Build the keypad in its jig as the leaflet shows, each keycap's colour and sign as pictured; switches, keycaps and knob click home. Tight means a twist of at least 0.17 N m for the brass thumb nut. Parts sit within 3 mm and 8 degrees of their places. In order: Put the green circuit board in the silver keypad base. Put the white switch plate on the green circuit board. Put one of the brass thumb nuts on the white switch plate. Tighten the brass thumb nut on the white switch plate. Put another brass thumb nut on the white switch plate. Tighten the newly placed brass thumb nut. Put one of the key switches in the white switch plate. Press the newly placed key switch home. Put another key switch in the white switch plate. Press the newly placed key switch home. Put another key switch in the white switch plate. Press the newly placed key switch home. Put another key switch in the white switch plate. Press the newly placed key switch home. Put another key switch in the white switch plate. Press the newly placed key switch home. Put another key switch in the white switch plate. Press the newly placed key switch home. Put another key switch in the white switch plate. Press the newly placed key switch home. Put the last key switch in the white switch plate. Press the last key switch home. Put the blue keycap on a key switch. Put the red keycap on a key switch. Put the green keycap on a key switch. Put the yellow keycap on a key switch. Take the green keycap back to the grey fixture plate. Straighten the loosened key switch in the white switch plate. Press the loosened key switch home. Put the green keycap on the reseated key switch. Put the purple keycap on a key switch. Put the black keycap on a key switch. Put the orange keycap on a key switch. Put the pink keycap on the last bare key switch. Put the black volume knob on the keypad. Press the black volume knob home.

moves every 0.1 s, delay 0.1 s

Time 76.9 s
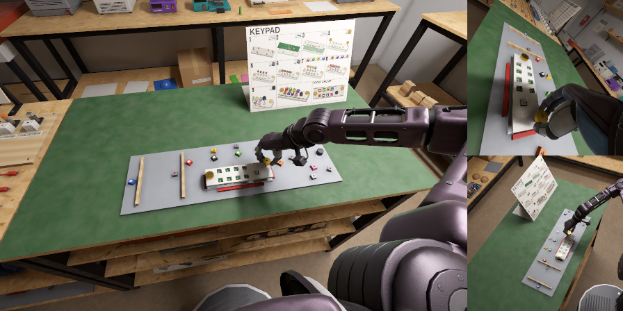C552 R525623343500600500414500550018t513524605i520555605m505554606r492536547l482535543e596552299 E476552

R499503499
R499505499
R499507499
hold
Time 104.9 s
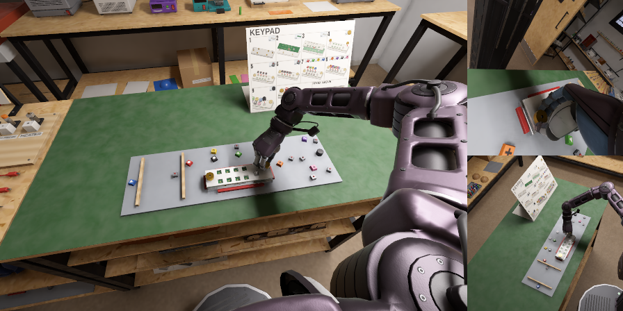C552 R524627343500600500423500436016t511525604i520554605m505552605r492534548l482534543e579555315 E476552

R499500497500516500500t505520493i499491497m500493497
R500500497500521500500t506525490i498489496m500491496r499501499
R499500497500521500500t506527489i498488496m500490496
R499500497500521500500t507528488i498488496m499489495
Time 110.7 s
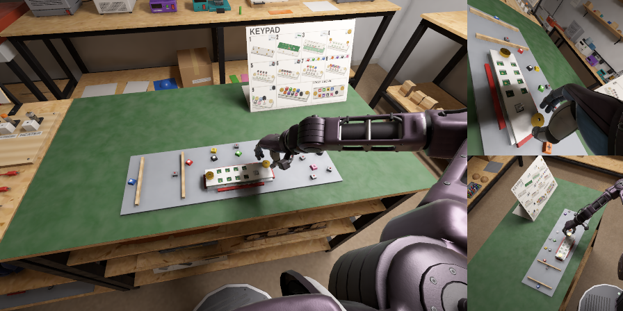C552 R524623343500600500434500575032t512517604i520562605m505562605r491534554l482533549e596553300 E476552

R499498500
hold
hold
R499500499
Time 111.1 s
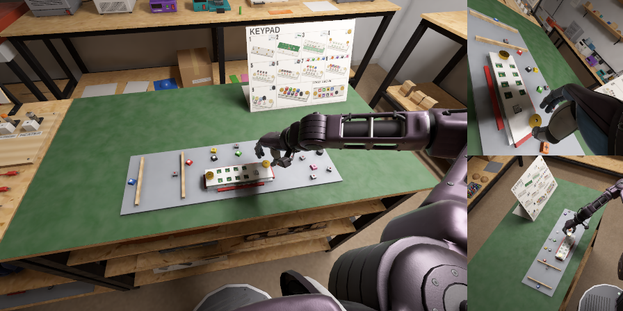C552 R524621343500600499434500575032t512517604i520562605m505562605r491534555l482533550e596553299 E476552

hold
R499501499500496500500t501504500i500499500m500499500
R499502499500490500500t501511498i499496500m500495499r500500499l501500499
R499503499500481499500t501505499i500498500m500498500r500499500l501500500
R499504500500474499500t500497500i500500501m500500501
R499504500500470500500i500502500m500502501r500500501l500500501
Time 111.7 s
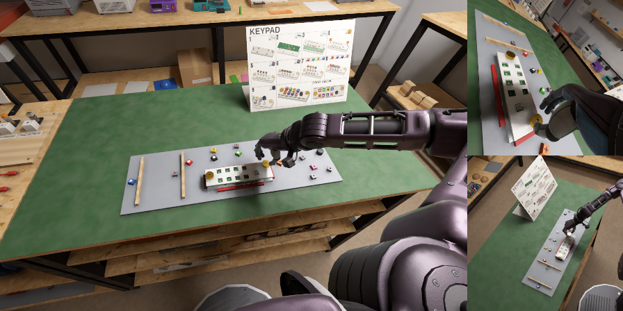C552 R524622343500600499425501566022t513524603i520559605m505559604r491534554l482533549e596553299 E476552

R499504500500470501500i500501500
R499505499500468500500
R499505499500465500500
R499505499500462500500
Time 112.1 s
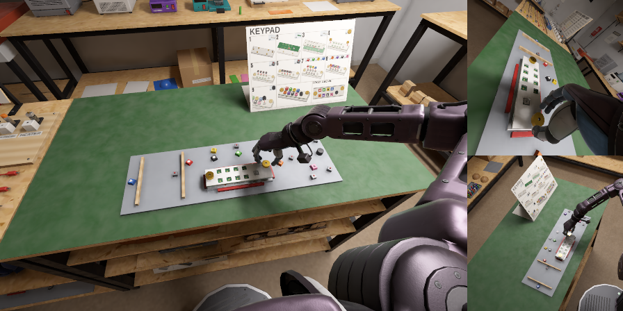C552 R524624343501600499405501531030t513518604i520561605m505561606r491534555l482533550e594552302 E476552

R498506499500458501500
R498505498500464501500
R498502499500479501500
R499500499
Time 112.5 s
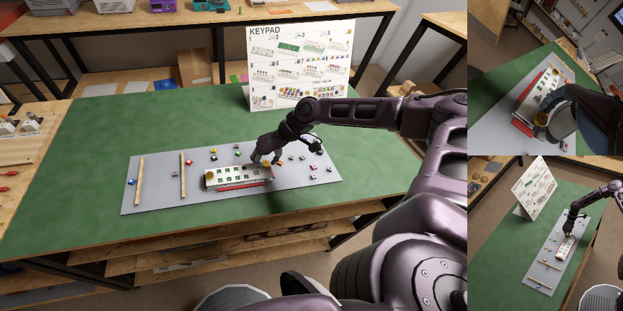C552 R524626343500600500402500480030t513518604i520561605m505561606r491534556l482533550e588554308 E476552

hold
hold
Rt500504500i500495500m500494500
hold
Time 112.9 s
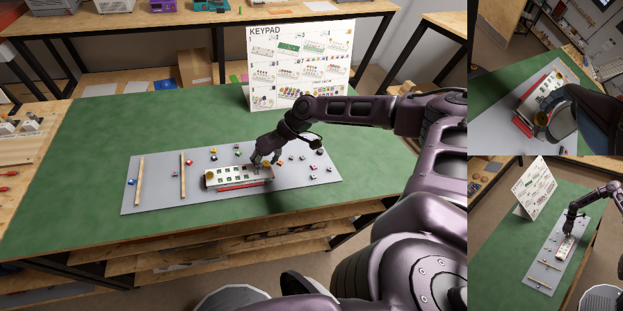C552 R524626343500600500403500474030t513518604i520561605m505561606r491534556l482533550e587554309 E476552

Rt500504500m500494500
Rt500501500i500495500m500496499
Rt500504500i500498500l500500499
Rt501518495i499493498m500492497r500500498l500500498
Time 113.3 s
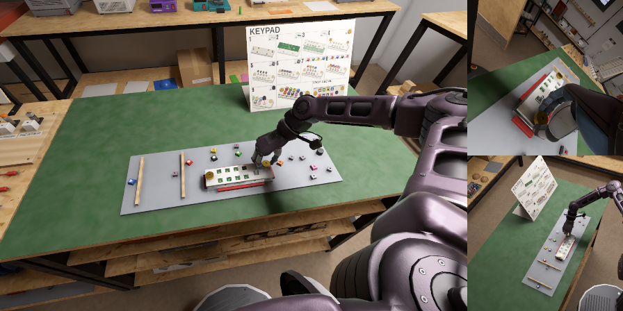C552 R524626343500600500403500474022t513521604i520555605m505554605r491534556l482533550e587554309 E476552

Rt502525491i498490496m499489495
Rt503525490i498489496m499489495r500500497l501500498
R499499499500501500500t503528488i498488495m499488494l501500498
R499499499500508500500t504531486i498485494m500486493r500500498
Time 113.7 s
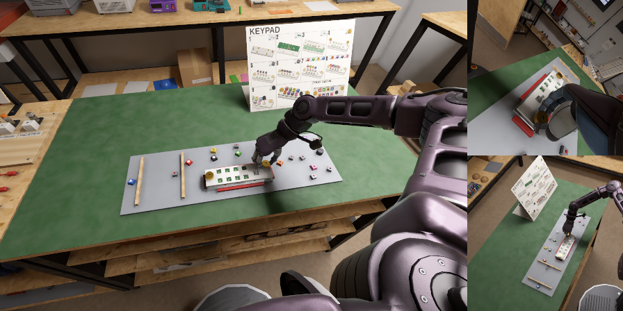C552 R524627343500600500403500474017t513524604i519553605m505552604r491534553l482533548e587554309 E476552

R499499499500515500500t505534483i498483493m500484492r500500498l500500498
R499499499500520500500t505535481i498482492m500484491r500500498l500500498
R499499499501522500500t506534482i498483493m499484492r500500498
R499499499501522500500t507531485i498485494m499485493r500500498l500501498
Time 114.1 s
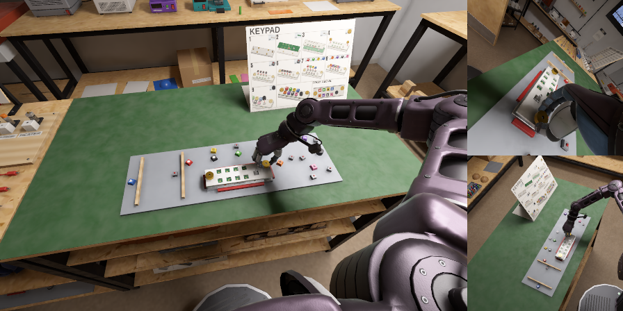C552 R524627343500600500400500491015t510525604i520553604m506552604r492534551l482533546e589554307 E476552

R499499499500520500500t508529487i498487495m498486493r500501498
R498499499500513500500t510526489i498488496r500501498l500501498
Rt511523491i497491497m498488495
Rt512521492i498493497m499489495r500501499l500501499
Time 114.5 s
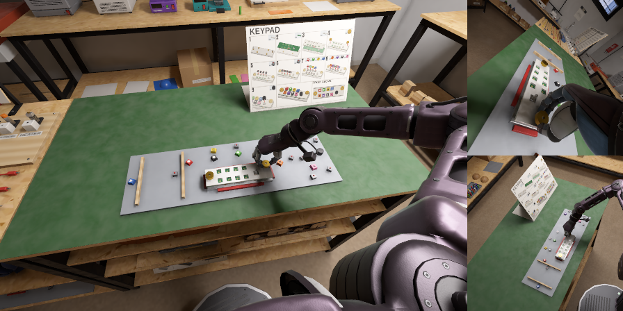C552 R524627343500600500401500516015t507525603i521551604m506553605r492534549l482534544e593554303 E476552

R499499500t512519494i498494498m499490496r500501499
Rt513518494m499491496
Rt512519493r500501499
R499500499500504499500t512522492i498491497m500490495
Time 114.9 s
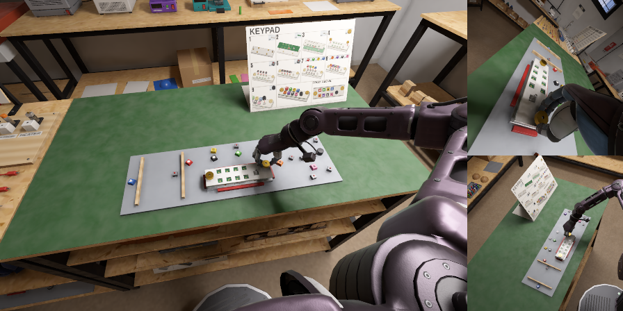C552 R524627343500600500401500517016t509524603i520552604m505553605r492535547l482535543e593554303 E476552

R499500499500511499500t511524490i498490496m500489495
R499500499500517499500t512527488i497488495m500487494
R499499499500519500500t512528487i497487495
R499499499500520500500t513529487
